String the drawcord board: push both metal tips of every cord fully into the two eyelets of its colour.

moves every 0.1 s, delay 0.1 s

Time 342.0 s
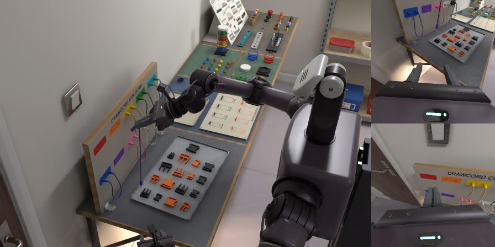C540 R458738526413549510511500599002e565735571 L473803468480548585597500523055e525739350

R483504466500507502500
R486502473500505502500
R490501479500504501500
R494501485500503501500
R497500491500502501500
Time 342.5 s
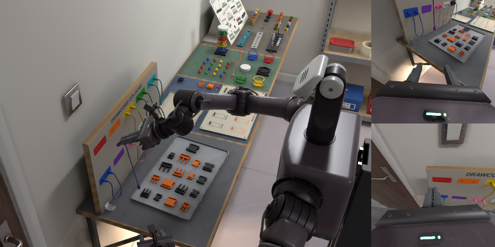C540 R450740512414547519521500598002e552736558 L473803468480548585597500523055e525739350

R499499496
hold
hold
hold
hold
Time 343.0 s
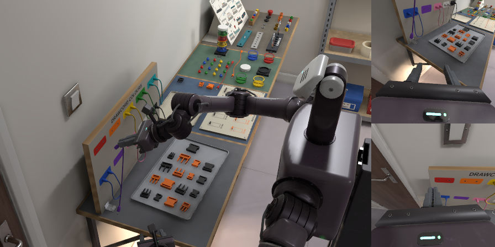C540 R449740511414547519522500598002e551736557 L473803468480548585597500523055e525739350

R502499502
hold
R503499502
hold
hold
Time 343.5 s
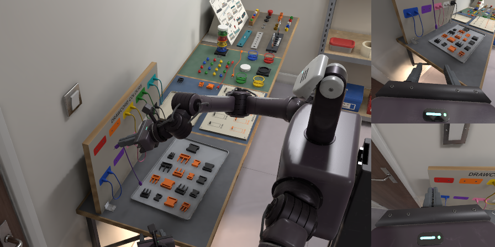C540 R449740511414546519522500598002e552736558 L473803468480548585597500523055e525739350

hold
hold
hold
hold
hold
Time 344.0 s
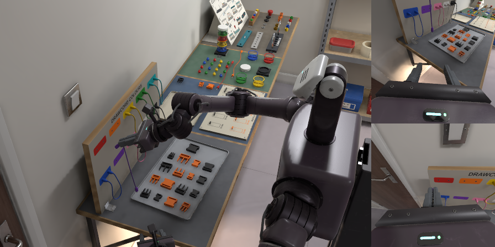C540 R449740511414547519522500598002e552736558 L473803468480548585597500523055e525739350

hold
hold
hold
hold
hold
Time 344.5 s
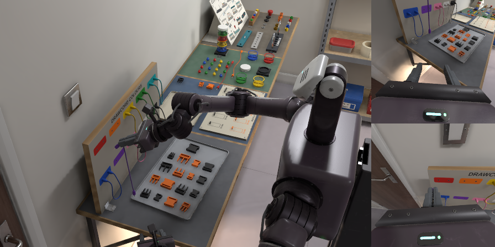C540 R449740511414547519522500598002e552736558 L473803468480548585597500523055e525739350

hold
hold
hold
hold
hold
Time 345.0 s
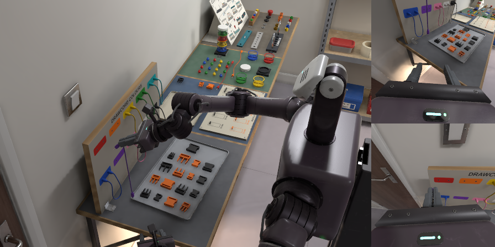C540 R449740511414547519522500598002e552736558 L473803468480548585597500523055e525739350

hold
hold
hold
hold
hold
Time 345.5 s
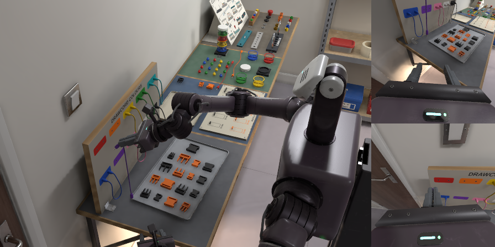C540 R449740511414547519522500598002e552736558 L473803468480548585597500523055e525739350

hold
hold
hold
hold
hold
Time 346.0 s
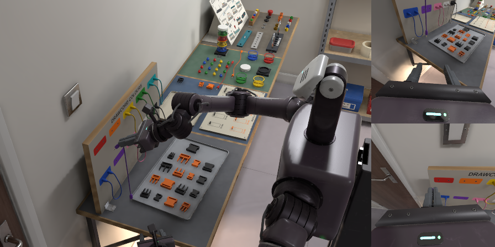C540 R449740511414547519522500598002e552736558 L473803468480548585597500523055e525739350

hold
hold
hold
hold
hold
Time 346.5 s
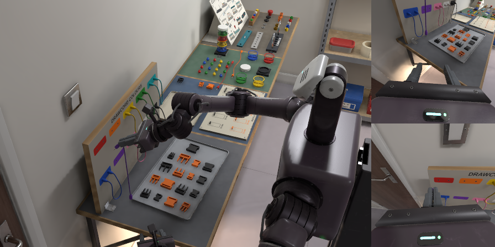C540 R449740511414547519522500598002e552736558 L473803468480548585597500523055e525739350

R502503500
R503509500500500499500
R504517500500500498500
R504523500499500497500e504502503
R506527499499500496500e504504503
